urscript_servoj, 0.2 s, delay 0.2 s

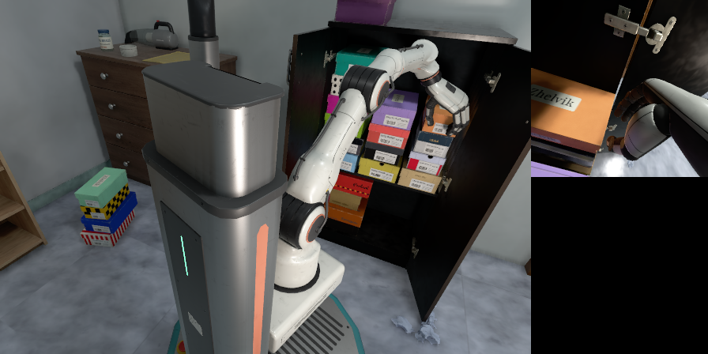R joints -4 37 54 -60 82 72, 842 -65 807, 30 6 -95, 21 -98 0, 46, tips 21 33 176, 30 100 178, 6 100 178, -18 101 172, -39 104 155. Torso joints 176. Base. Camera -384 -315 1227, 61 57 -55, 70 -71 4
servoj([-0.0686, 0.6521, 0.9493, -1.0555, 1.4350, 1.2576])
rq_move(168)
set_thumb([0.021, 0.033, 0.176])
set_index([0.030, 0.100, 0.178])
set_middle([0.006, 0.100, 0.178])
set_ring([-0.018, 0.101, 0.172])
set_little([-0.039, 0.104, 0.155])
set_torso([0.176])
set_base([0.000, 0.000, 0.0000])

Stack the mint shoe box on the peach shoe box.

servoj([-0.0541, 0.5240, 1.1492, -1.0404, 1.3552, 1.3211])
set_thumb([0.021, 0.032, 0.177])
set_index([0.030, 0.101, 0.178])
set_little([-0.039, 0.105, 0.155])
set_base([0.000, 0.000, -0.0003])
